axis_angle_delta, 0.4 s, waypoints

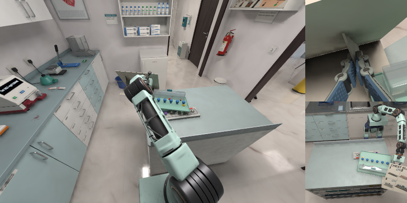R 877 13 996, 72 -27 -64, -34 -94 1, 2. Base. Camera 3 122 1572, 72 -11 -68, -16 -99 0

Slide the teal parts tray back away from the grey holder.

position: -0.8 -3.7 -0.1; rotation: -0.01 -0.12 0.99 7.9; gripper: 0.0
base: 0.0 0.0 0.0
